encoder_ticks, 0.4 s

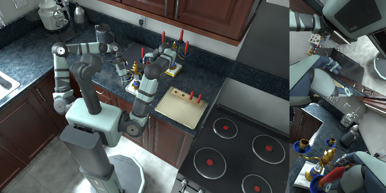R joints 152 7 -9 82 -59 -45 -11, 513 -130 300, -17 13 -98, 57 82 1, 40, tips 13 13 105, 20 65 105, 6 66 105, -8 34 56. L joints 145 17 52 99 1 -69 -91, 360 -12 273, 0 -1 -100, 68 73 0, 44, tips 13 -11 105, 20 -68 105, 5 -67 105, -8 -34 55. Torso joints 767. Base. Camera -417 -447 1212, 58 21 -78, 33 -94 -1
3776,2127,1947,2981,1381,1536,1922,40,13,13,105,20,65,105,6,66,105,-8,34,56,3693,2245,2639,3176,2054,1265,1010,44,13,-11,105,20,-68,105,5,-67,105,-8,-34,55,767,0,0,2048

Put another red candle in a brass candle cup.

3775,2155,1978,2922,1375,1480,1966,41,12,12,105,20,65,105,6,65,105,-9,34,55,3693,2245,2639,3175,2054,1265,1010,45,12,-10,105,19,-68,105,5,-68,105,-8,-34,55,767,0,0,2048
